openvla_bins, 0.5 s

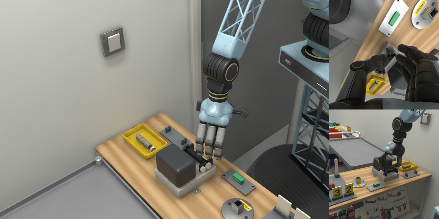R 162 117 1253, -2 87 49, -36 46 -82, 24, tips 0 -3 171, 30 44 178, 0 44 179, -30 45 179. Camera 975, -7 -79 -61

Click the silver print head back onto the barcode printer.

156 156 115 137 46 65 42 128 128 128 128 128 128 128 128 128 128 128 128
